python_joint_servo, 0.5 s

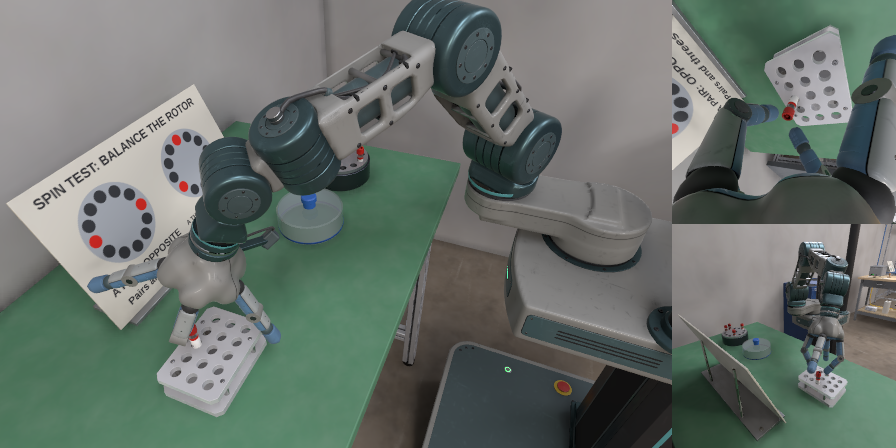R joints -1 -58 36 79 21 43 -69, 584 423 108, 40 16 -90, -36 93 0, 28, tips 0 -23 157, 124 0 138, 0 23 157, -124 0 138. Torso joints 587. Camera 218 687 610, 33 -68 -65, -91 -40 -4
arm.servo_j([-0.023, -1.017, 0.632, 1.372, 0.372, 0.744, -1.202])
arm.gripper.move(0.028)
arm.move_thumb(0.000, -0.023, 0.157)
arm.move_index(0.124, 0.000, 0.138)
arm.move_middle(0.000, 0.023, 0.157)
arm.move_ring(-0.124, 0.000, 0.138)
torso.move(0.587)

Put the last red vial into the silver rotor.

arm.servo_j([-0.013, -1.027, 0.658, 1.396, 0.356, 0.697, -1.176])
arm.gripper.move(0.027)
